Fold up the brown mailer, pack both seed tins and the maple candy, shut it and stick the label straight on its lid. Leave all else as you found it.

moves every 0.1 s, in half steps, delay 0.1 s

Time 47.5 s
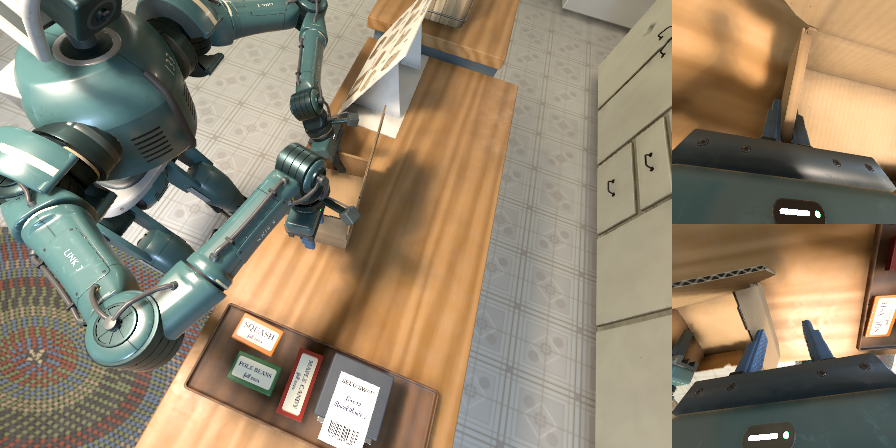C562 R501659331513599498473502404050e448612272 L520688395548587486473500404009e492631477

R514530552498500492500
R515540543498500487500
R513548533497500482500
R512558519494500478500e508516509
R512562507493500475494
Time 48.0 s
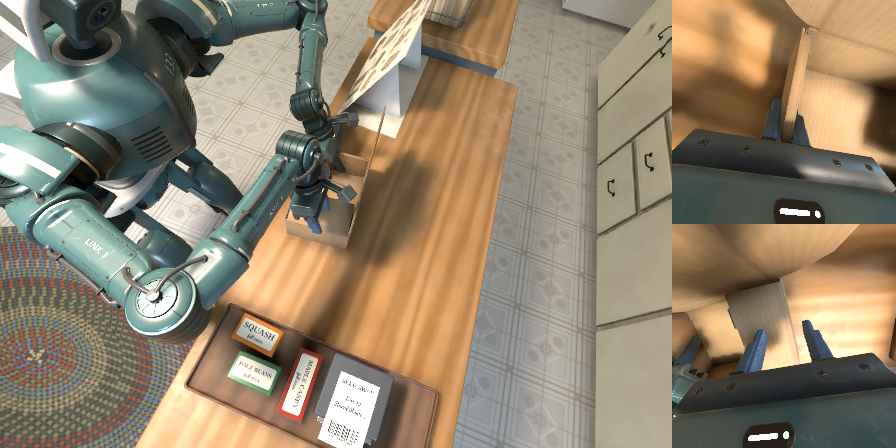C562 R505668342524597494473501404050e455614280 L520688395548587487473500404009e492631477

R510562494493500473500
R509560489492500470494
R508560491492500474500
R507558495495500481500
R504540498
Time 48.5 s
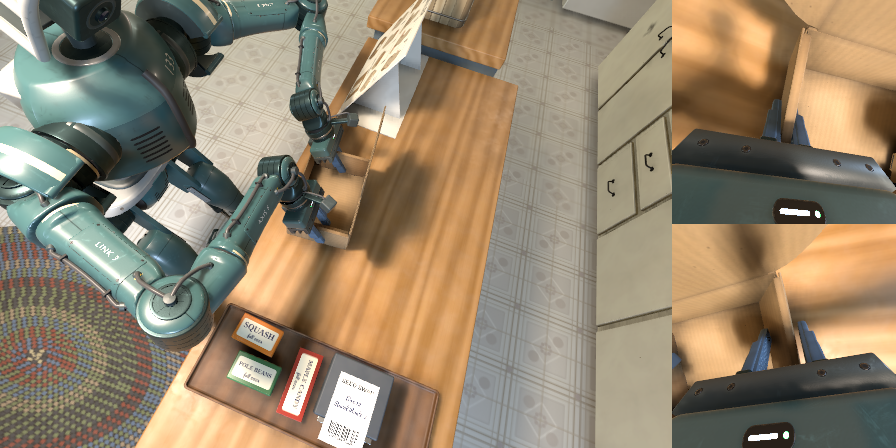C562 R507683342546588488473500404038e455621280 L520688395548587487474500404009e492631477

R500516496499500497493
hold
R501498494498500499481
R501498494
R501498491497500501490
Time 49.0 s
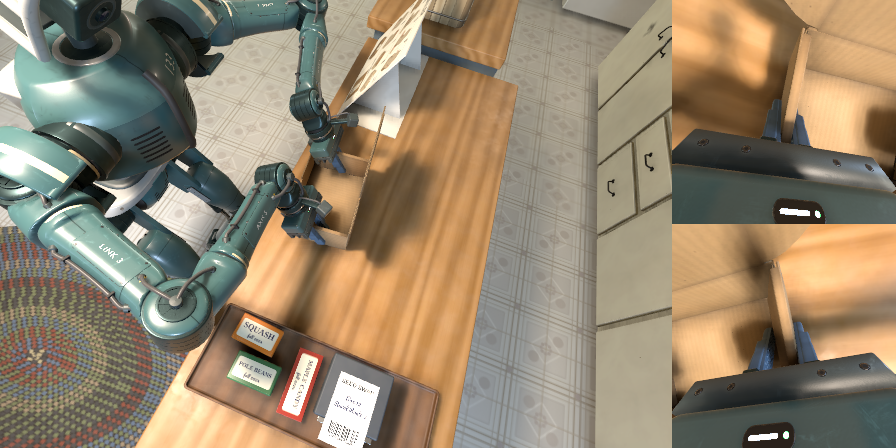C562 R507686341549587488474501403025e455624280 L520688395548587487473500404009e493631476

R500500493497500501490
R501498498497500501491
R501498498497502501491
R502500501499500502494
R501500503499500502495
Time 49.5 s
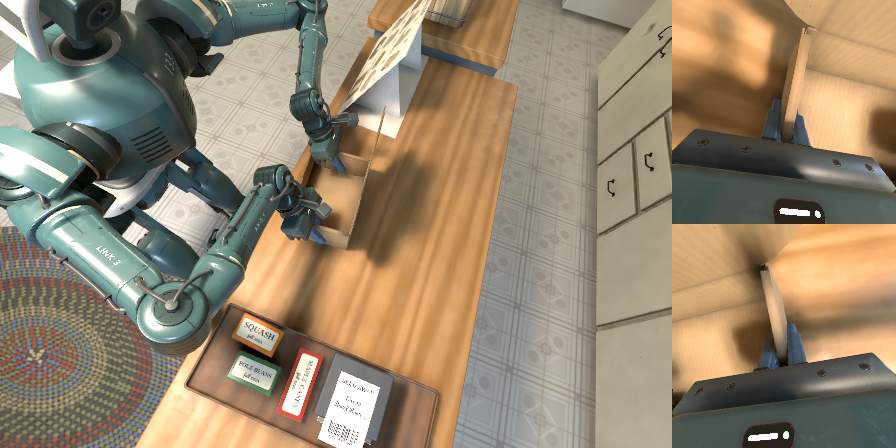C562 R507686340549586487474501404009e454624278 L520688395548587487474500404009e492631477

R501500503500500500495
hold
hold
R502502504500500500508 L498504499498502499521
R502504504 L498502499
L497500498
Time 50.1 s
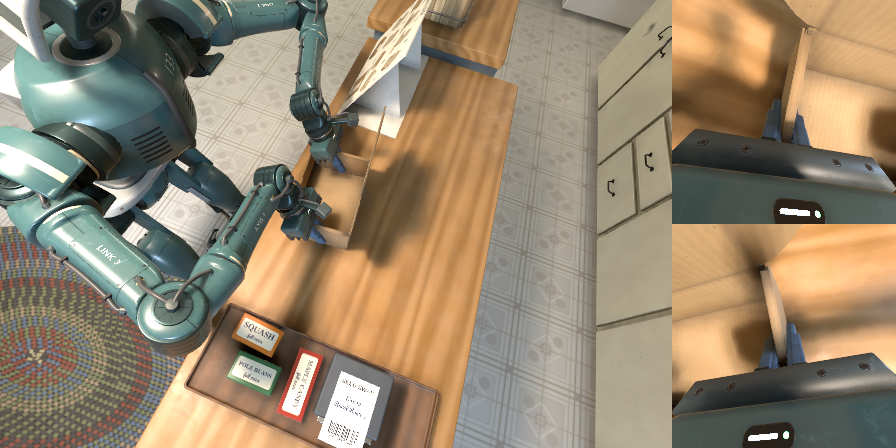C562 R507686340548587487474500403009e454624279 L520688395548587487474500404009e492631477

L497494501500500500500
R500510500 L489456503495500504500
R500514500 L480416507490500510500e486458524
R499520497 L473400510485504514500e474452541
R499526497 L475410511481512517500e463460548
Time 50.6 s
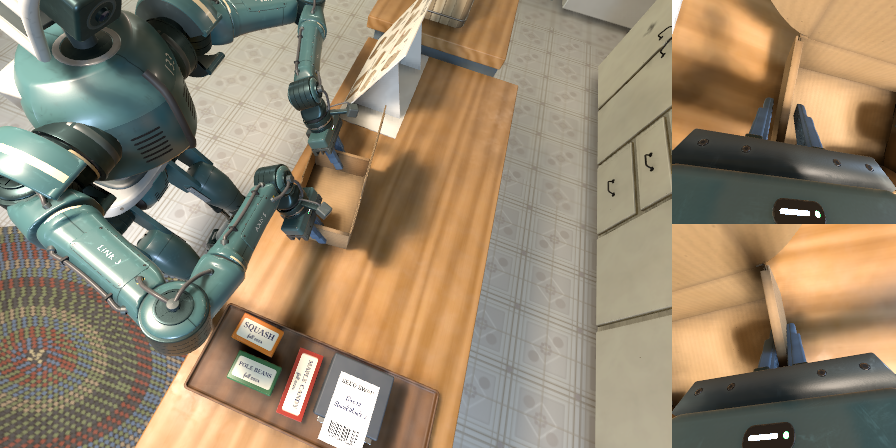C562 R507686340549586487474500403010e454624279 L517680396545588484473496404030e491627480

R499530497 L482432520476534518500
R499530497 L486452529471556514497
R499530497e500508500 L493468533468566507500
R500532496 L498474531467568504500
R500532496 L503482527471562502497
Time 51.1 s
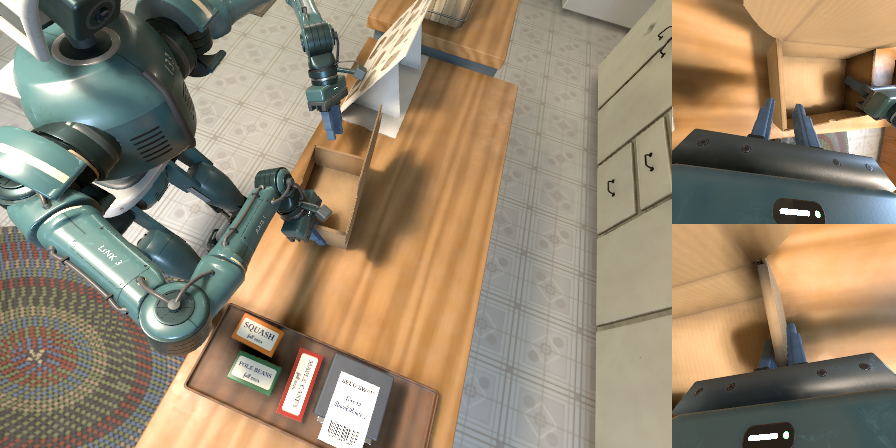C562 R507689340548587488474501403010e454625279 L512663402522586453444471422027e474622497

R500534496 L500486523477554500500
L501492514484536500500
L500498504493516500500
hold
hold
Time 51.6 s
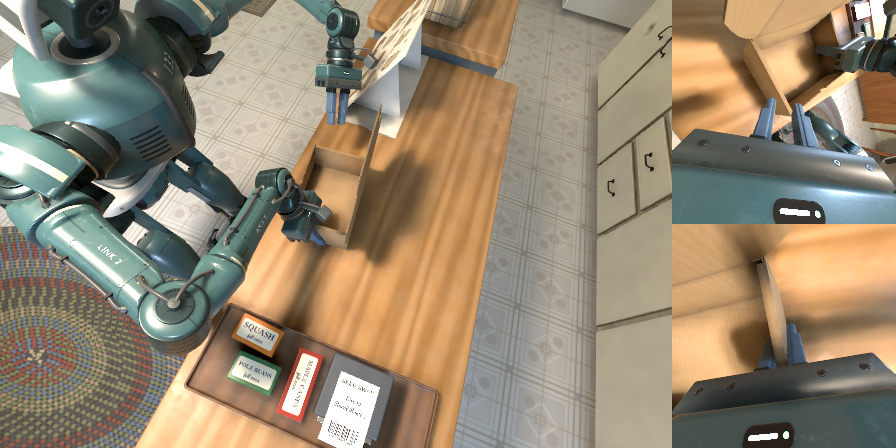C562 R507689340548587488474501403010e454625279 L512659407499575434421459455024e467622502

R500524496498500499490 L501504487513474501500
R499514497 L499508474527446502503
R500506500 L501512466533434498500
R500500500 L505518468533434496500
R500498500 L510526471531438490500
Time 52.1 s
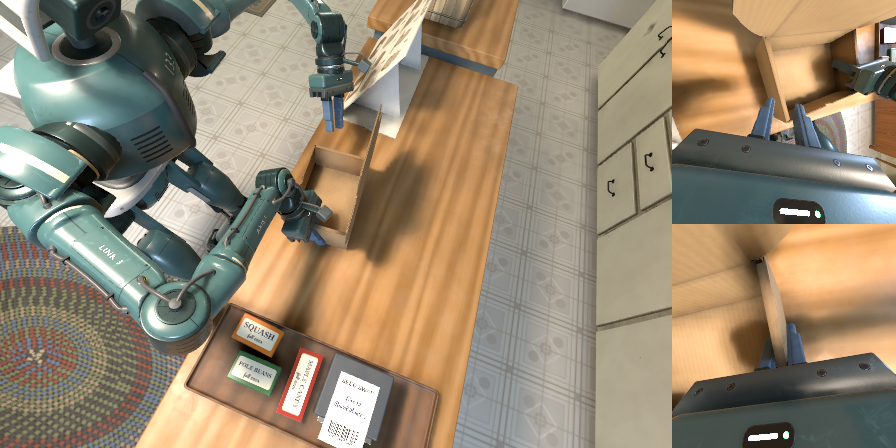C562 R507689340547587488474500403009e454625279 L512661403517584449438469428027e472622499

L517534475530448485500
L526544478526462478500e573500422
L535554483524476475500
L545566486521490475500
L551578488518498480495
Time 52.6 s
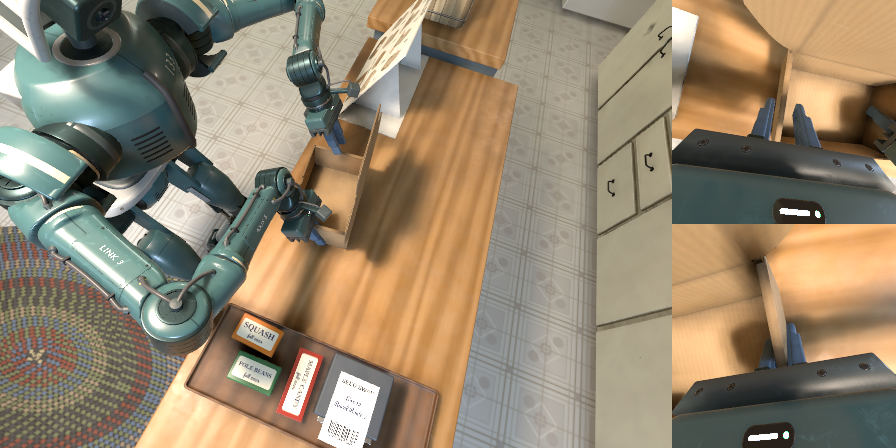C562 R506689340548587487474500403009e454625279 L517671396545588484470498405027e491623480

L544572491511500485500
L531554495504500493496
L517540498
L508532502
L501528503
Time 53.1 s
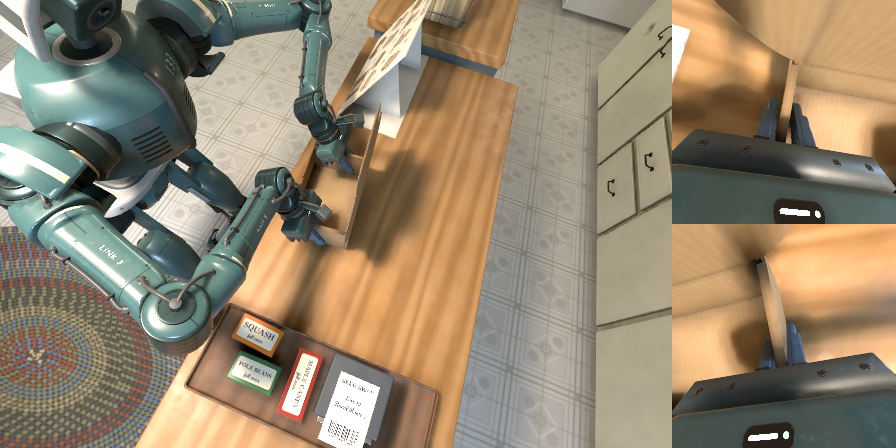C562 R506689340548587487474500403009e454625279 L526687394554584492472509404019e495630473

R502500501499500497500 L500528504
R502500501 L500532504
L500532504
L501534505
hold
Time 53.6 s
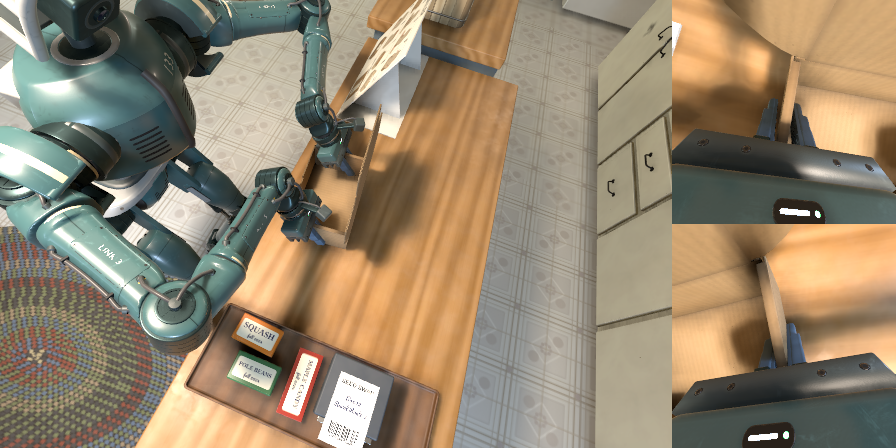C562 R506689340547587487473500404009e455625279 L526688394553584491471508405019e495631473

hold
L499508506500500496505e498500503
L492482507498500496509e496488507
L475450507493498500500e491476520
L459418511486498508500e479466541
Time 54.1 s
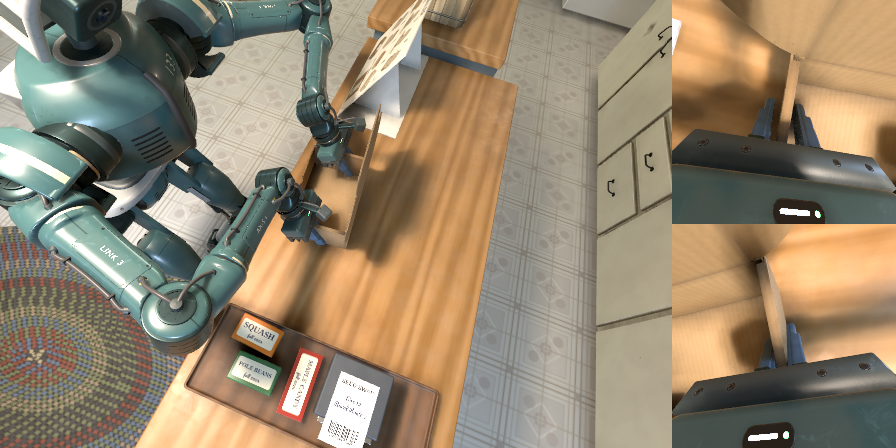C562 R507689340548587488474500403009e454625279 L525688395551585492471508405028e495630473

R500492500 L449400517476506521500e459458559
R498486499 L449396521471518530500e441460579
R496474491 L459412520473536526500e437472574
R492472474e492490491 L471438511478548518500e444484558
R479482432500494500500e450484439 L473466482481546512500
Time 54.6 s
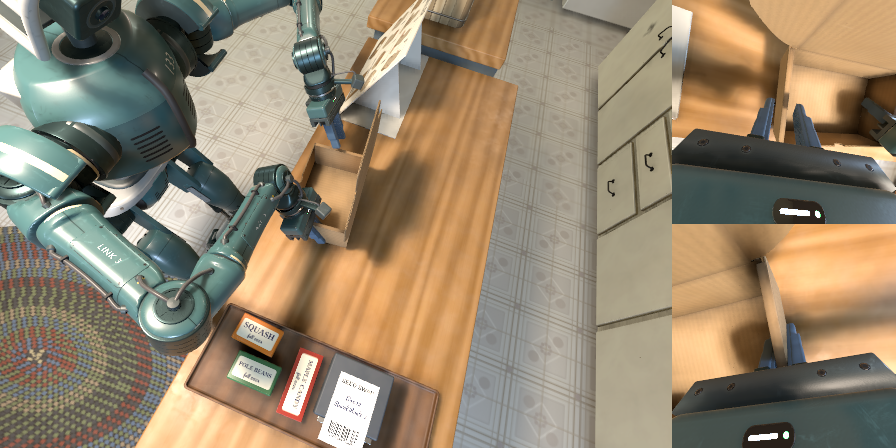C562 R506686339548587487474500404009e454623278 L514665399533590471461485409028e484621489

R466496391500490500500e407488405 L470484455481534510500
R456504364502490501500e378490395 L463494435482524508500
R454508363502490501500e366494409 L460498429483520506500
R459508379500490500500e373498432 L462498422482520503500
R466512399500492500500e390504451 L463498421481520501497
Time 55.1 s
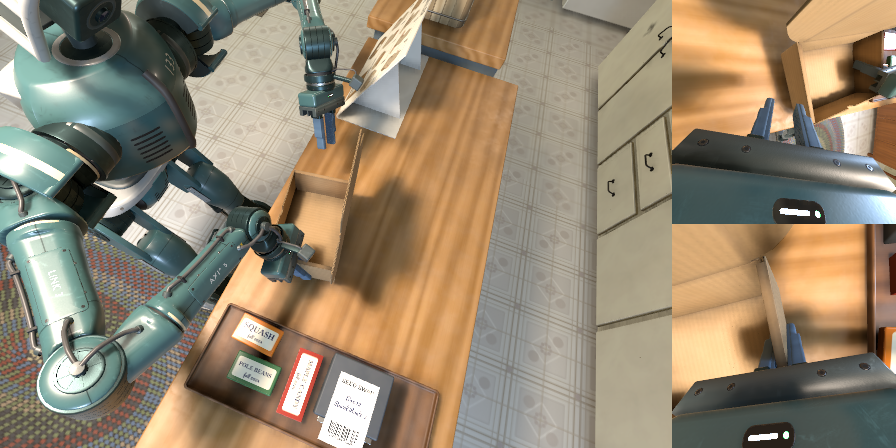C562 R497684313549587491481501402009e430620258 L506660388514585449438467428028e483621489

R481520441e440506477 L471496435480522495500
R492526477 L482494455478526490500
R499520497 L501494482479536481500
L516490500478546471496
L529486510475554463500
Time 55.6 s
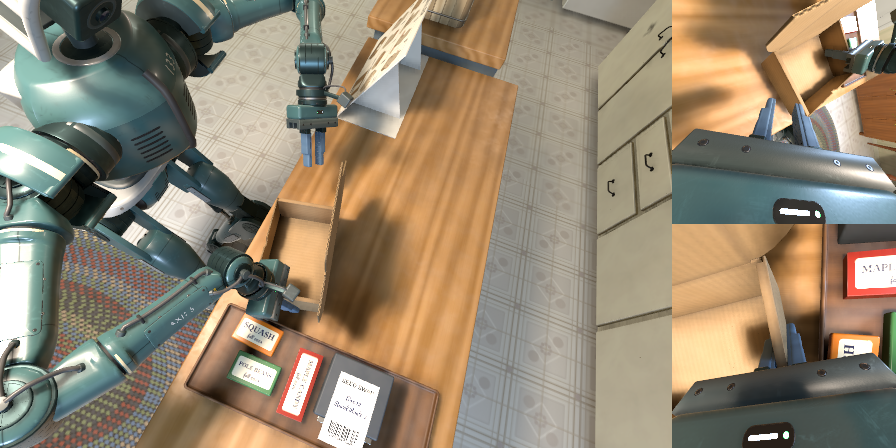C562 R492689300549587493485501401009e415622251 L500659374505574433421461452025e487624485

R500500500498500499500 L540484514474556457500e475530523
L552486514475556456500e488536509
L562488513477556457496e502538492
L573488505483546465500e519530474
L582492494488528477500e534520457
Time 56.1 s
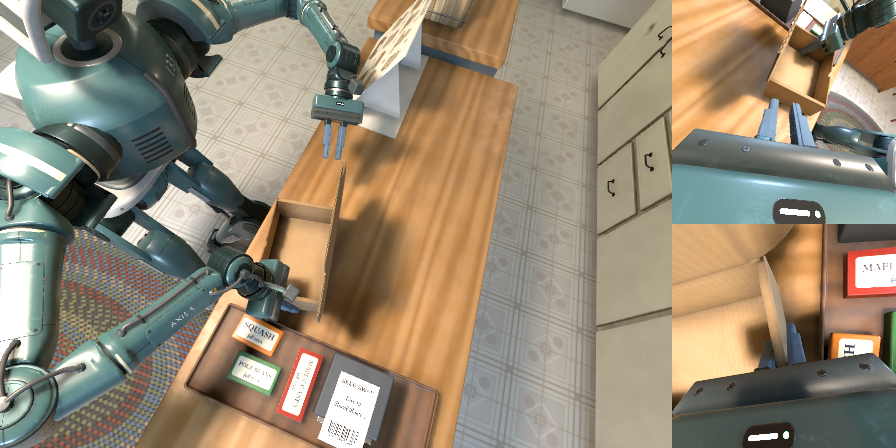C562 R492689300549587493485501401009e415622251 L511655377491558419401489503017e483632488

L574496471494514487500e542514448
L551500451
L520500438
L495500437501498498504
L465500457
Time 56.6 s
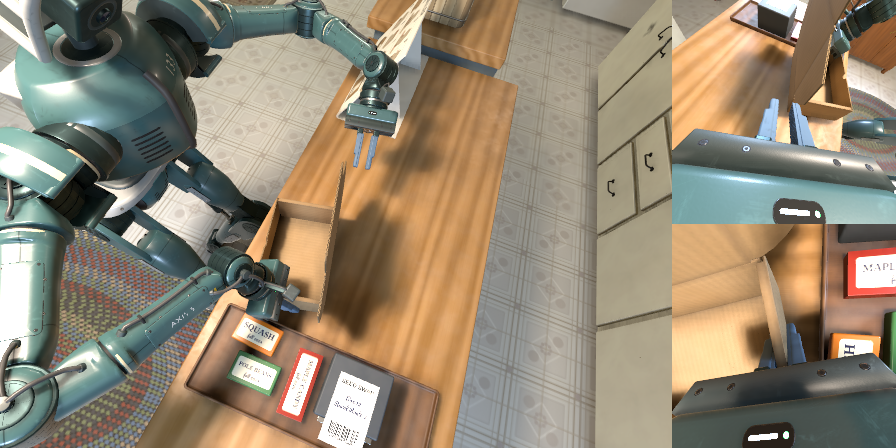C562 R492689300549587493485501401009e415622251 L526654368485554417401500517017e493635475

L443500486500500500515
L443500495
L456500484500500500517
L467500465e510490487
L472500449
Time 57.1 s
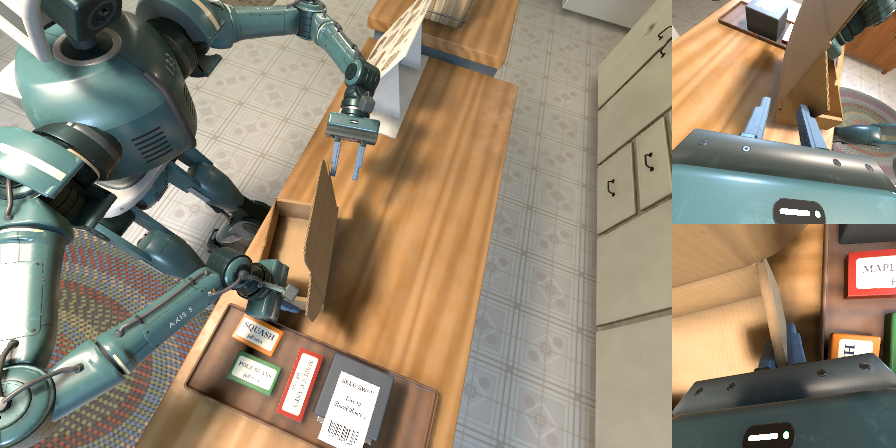C562 R492688300550586494486501401009e414622251 L515654362487555417401500516042e493635475

L480500438500500500497
L489500431499500502487
L500500440
L508500454500500500477
L513500466
